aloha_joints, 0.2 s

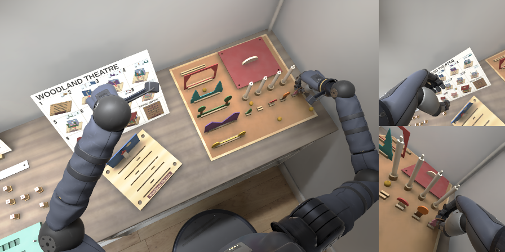R joints -22 58 39 90 67 -60 -10, 427 -641 73, 8 -2 -100, 98 -19 9, 0, tips 15 39 124, 23 52 125, 6 53 125, -10 40 61, -21 40 55. L joints 98 13 -62 79 58 -103 55, 610 25 385, 0 0 -100, -100 0 0, 30, tips 15 -24 124, 21 -69 126, 4 -69 125, -12 -70 122, -27 -72 109. Torso joints 725. Base. Camera 249 28 1083, 28 -19 -94, -56 -83 0
[1.712, 0.223, -1.078, 1.379, 1.004, -1.797, 0.966, 0.31, 0.015, -0.024, 0.124, 0.021, -0.069, 0.126, 0.004, -0.069, 0.125, -0.012, -0.070, 0.122, -0.027, -0.072, 0.109, -0.389, 1.019, 0.673, 1.564, 1.174, -1.041, -0.181, 0.00, 0.015, 0.039, 0.124, 0.023, 0.052, 0.125, 0.006, 0.053, 0.125, -0.010, 0.040, 0.061, -0.021, 0.040, 0.055, 0.725, 0.000, 0.000, 0.000]

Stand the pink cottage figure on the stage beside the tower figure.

[1.712, 0.223, -1.078, 1.380, 1.004, -1.797, 0.966, 0.30, 0.015, -0.024, 0.124, 0.021, -0.069, 0.126, 0.004, -0.069, 0.125, -0.012, -0.070, 0.122, -0.027, -0.072, 0.109, -0.392, 1.029, 0.691, 1.574, 1.178, -1.061, -0.173, 0.00, 0.017, 0.051, 0.119, 0.022, 0.045, 0.123, 0.005, 0.047, 0.122, -0.010, 0.040, 0.059, -0.021, 0.040, 0.053, 0.725, 0.000, 0.000, 0.000]
